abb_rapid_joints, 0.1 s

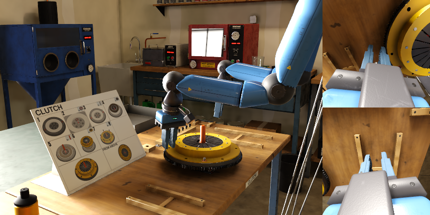R joints 11 3 95 1 -90 -7, 478 -288 929, 13 -1 -99, -6 -100 0, 26. L joints 6 12 86 7 -91 -45, 536 236 943, 13 -10 -99, -63 -77 0, 17. Torso joints 839. Base. Camera 132 1306 1343, 36 -90 -23, -93 -37 -1
T_ROB_R: MoveAbsJ [10.9,3.0,95.0,1.0,-90.5,-7.2], vmax, fine, tool0;
T_ROB_R: g_MoveTo 26.0;
T_ROB_L: MoveAbsJ [5.7,11.6,86.4,6.6,-91.0,-44.5], vmax, fine, tool0;
T_ROB_L: g_MoveTo 17.1;
Set_torso [839.4];
Set_base [0.0,0.0,0.0];

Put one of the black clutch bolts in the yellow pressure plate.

T_ROB_R: MoveAbsJ [15.5,11.3,84.2,-0.6,-92.1,4.6], vmax, fine, tool0;
T_ROB_L: MoveAbsJ [3.3,12.9,85.1,2.0,-93.3,-23.9], vmax, fine, tool0;
